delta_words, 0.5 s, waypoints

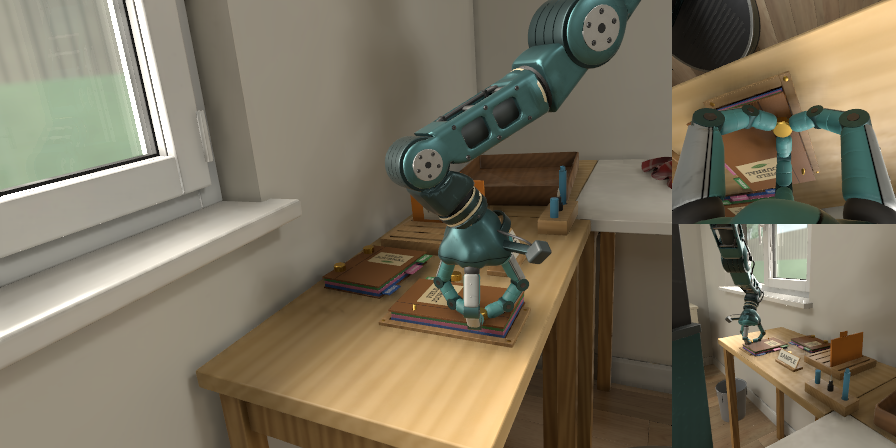R 153 354 646, -1 100 0, -99 -1 -16, 17, tips 0 -18 135, 13 8 135, -14 8 134. Base. Camera 374, -4 28 96, 99 12 0

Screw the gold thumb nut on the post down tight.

R right 0 cw 64 close 15t500504498i495497497m505497497 B500500500
